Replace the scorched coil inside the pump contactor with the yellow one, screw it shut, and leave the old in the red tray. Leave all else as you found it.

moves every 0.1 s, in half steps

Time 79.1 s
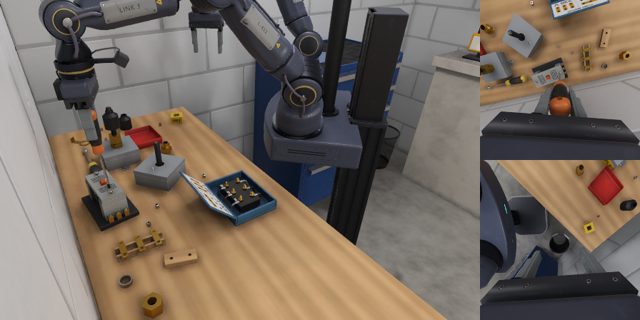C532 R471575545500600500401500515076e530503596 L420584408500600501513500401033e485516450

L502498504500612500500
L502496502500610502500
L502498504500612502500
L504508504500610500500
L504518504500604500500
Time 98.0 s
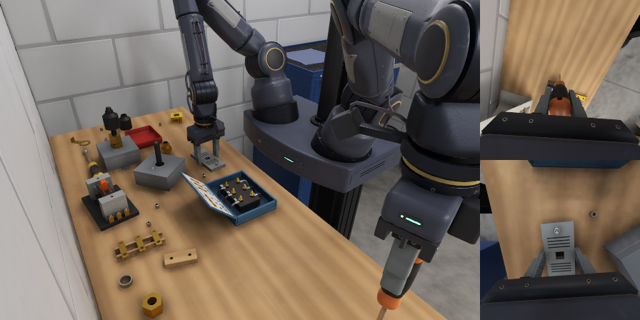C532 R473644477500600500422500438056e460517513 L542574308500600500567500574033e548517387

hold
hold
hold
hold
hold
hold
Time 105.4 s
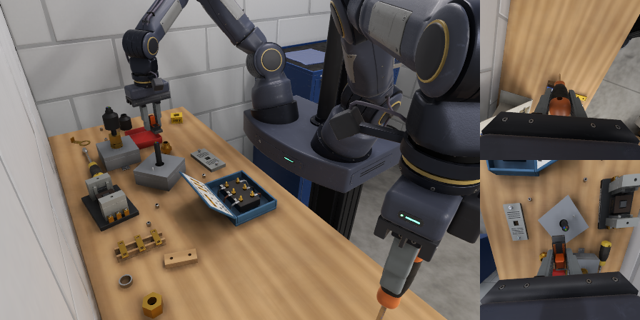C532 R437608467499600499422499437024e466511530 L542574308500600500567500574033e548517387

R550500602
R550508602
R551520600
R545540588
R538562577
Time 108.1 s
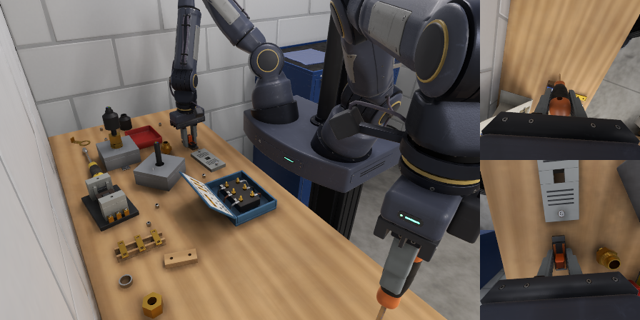C532 R455644503500600500422500437024e463515537 L542574308500600500567500574033e548517387

R502500502500500500500
hold
hold
hold
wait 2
R502472500
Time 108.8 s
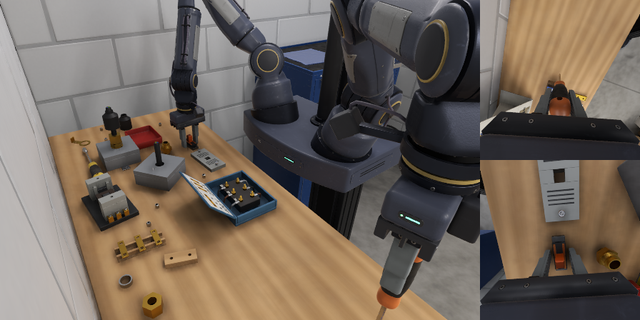C532 R455644503500600500422500437036e463515537 L542574308500600500567500574033e548517387

R502442500
R500416500
R498402496
R491400481
R483406463500500498530e548476508
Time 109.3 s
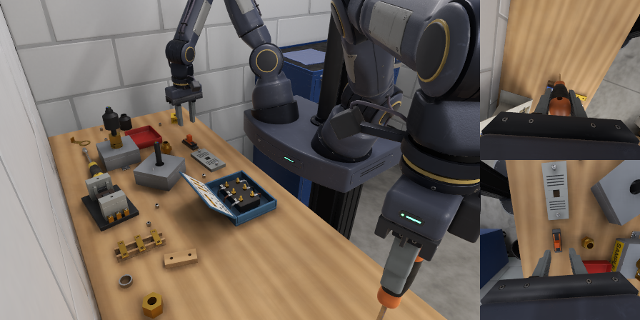C532 R454620500500600500422500437036e482503543 L542574308500600500567500574033e548517387

R471422440e508496497
R462446425e469512484
R455470412500500500500
R453486406
R453496404
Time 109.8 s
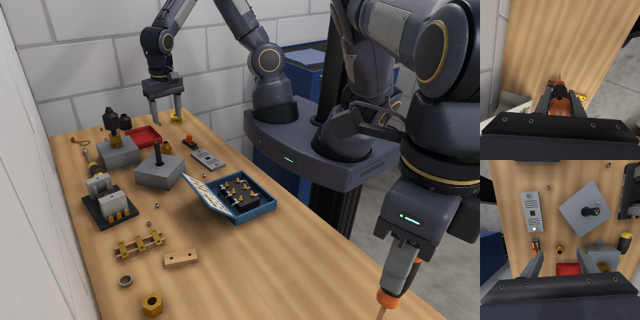C532 R442609477501600500422501437066e474507537 L542574308500600500567500574033e548517387

R451500404
R451500406
R453498406e445548434
R455498406e451550430
R453500406e458550423
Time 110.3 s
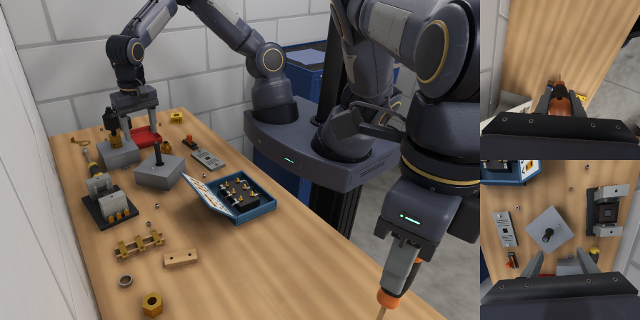C532 R429609450501600500422501437066e458519519 L542574308500600500567500574033e548517387

R451500406e466552417
R453500408e474554416
R455500410e481558412
R456502414e487562411
R462520425
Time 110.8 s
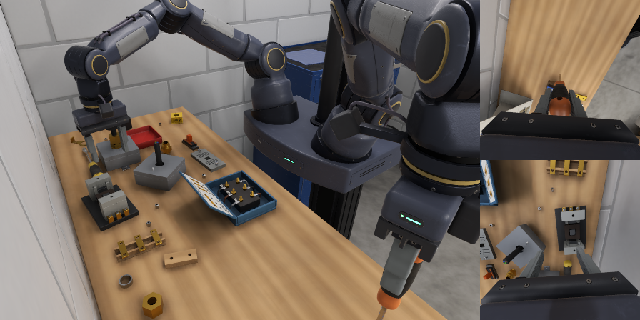C532 R416610425501600500422501437066e452534496 L542574308500600500567500574033e548517387

R469538439
R481546464
R491546485
R496530498
hold
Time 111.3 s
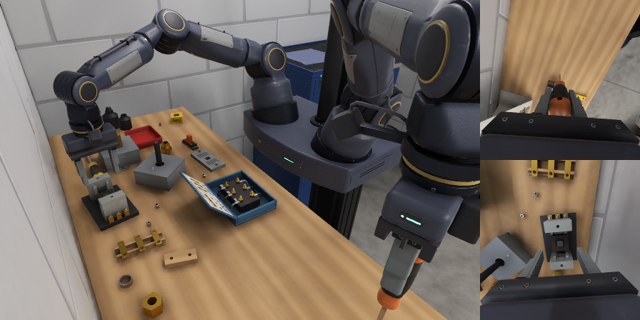C532 R412621418500600500422500437066e451545485 L542574308500600500567500574033e548517387

hold
hold
hold
R502516502
R502536504
R500548504
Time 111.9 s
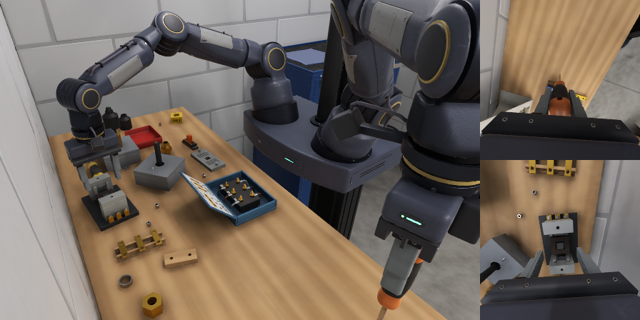C532 R412626418500600500422500437066e450547485 L542574308500600500567500574033e548517387

R500552502
R502554502
R502550504
R502540504
R500526502e494524498
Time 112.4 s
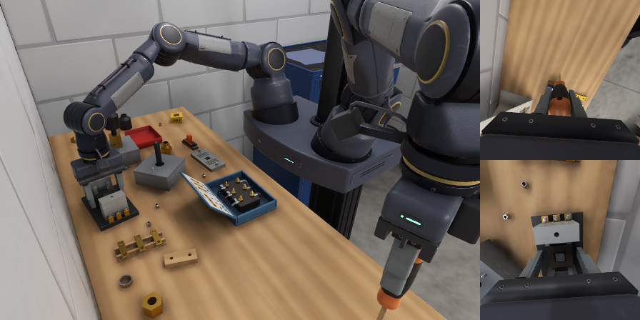C532 R412639418500600500422500437066e449553483 L542574308500600500567500574033e548517387

R500512502
hold
R502498502
R502498502500500500475
hold
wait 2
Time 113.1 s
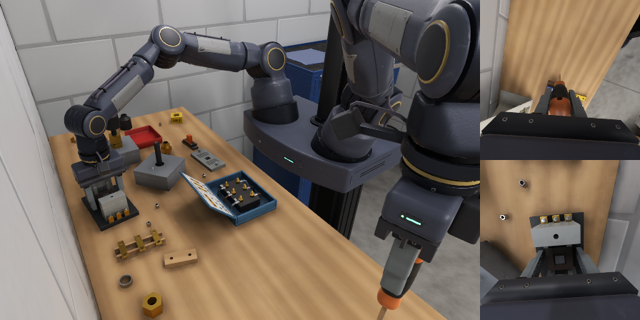C532 R412640418500600500422500437056e448555483 L542574308500600500567500574033e548517387

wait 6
R502498504
hold
hold
hold
R500482502
